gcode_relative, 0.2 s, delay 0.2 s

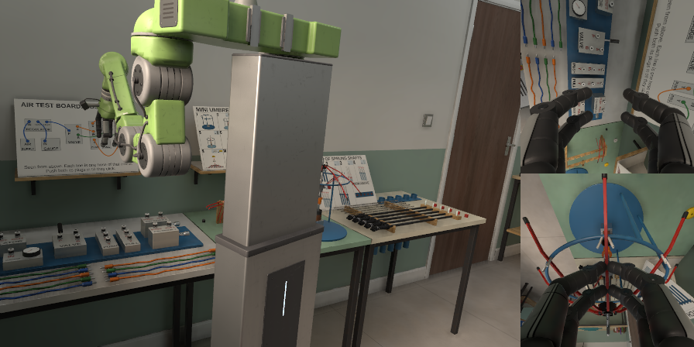R 303 -666 284, -12 -46 -88, 97 -26 0, 0, tips 18 -7 146, 18 7 146, -18 7 146, -18 -7 146. L 554 113 420, 37 -7 -93, 91 -16 37, 40, tips 18 28 147, 18 -28 146, -18 -28 147, -18 28 146. Base. Camera -749 704 639, 68 -70 -22, -70 -71 7

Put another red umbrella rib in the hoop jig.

T1 G91 G1 X0.0 Y0.0 Z0.0 A0.0 B0.0 C0.0 S5.3
T1 M100 (thumb) 0.0 -2.1 0.5
T1 M100 (index) 0.0 1.8 0.3
T1 M100 (middle) 0.0 2.0 0.4
T1 M100 (ring) 0.0 -2.1 0.3
